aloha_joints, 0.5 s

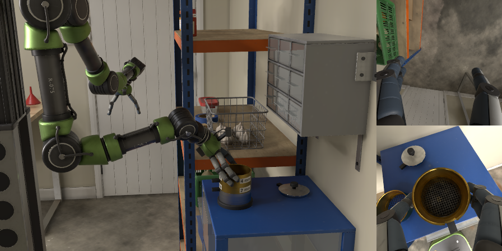R joints -7 -5 109 24 -54 98, 584 -161 99, 61 -23 -76, -36 -93 0, 93, tips 0 -53 145, 12 57 147, -12 57 147. L joints 64 32 69 -40 -114 -77, 260 739 106, 0 0 -100, -100 0 0, 126, tips 0 75 145, 12 -74 147, -12 -74 147. Torso joints 742. Base. Camera 253 -1324 578, 15 95 -26, 99 -16 -2
[1.122, 0.557, 1.196, -0.690, -1.997, -1.338, 1.00, 0.000, 0.075, 0.145, 0.012, -0.074, 0.147, -0.012, -0.074, 0.147, -0.127, -0.094, 1.896, 0.425, -0.940, 1.704, 0.74, 0.000, -0.053, 0.145, 0.012, 0.057, 0.147, -0.012, 0.057, 0.147, 0.742, 0.000, 0.000, 0.000]

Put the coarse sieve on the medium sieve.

[1.122, 0.557, 1.196, -0.690, -1.997, -1.338, 1.00, 0.000, 0.075, 0.145, 0.012, -0.074, 0.147, -0.012, -0.074, 0.147, -0.126, -0.096, 1.895, 0.427, -0.937, 1.703, 0.84, 0.000, -0.063, 0.145, 0.012, 0.061, 0.147, -0.012, 0.061, 0.147, 0.742, 0.000, 0.000, 0.001]
